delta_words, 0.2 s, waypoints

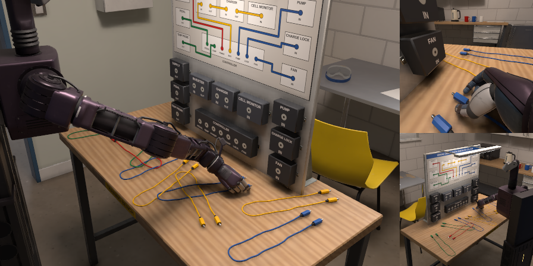R 153 755 1097, 55 77 32, 50 0 -86, 15, tips 13 20 105, 13 58 105, 5 37 63, -8 34 55, -18 33 50. Base. Camera 1568, 0 45 89, 100 0 0

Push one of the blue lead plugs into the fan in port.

R down 2 tipaway 0 close 1t500500500i500499500m500500500r500500500l500501500 B500500500
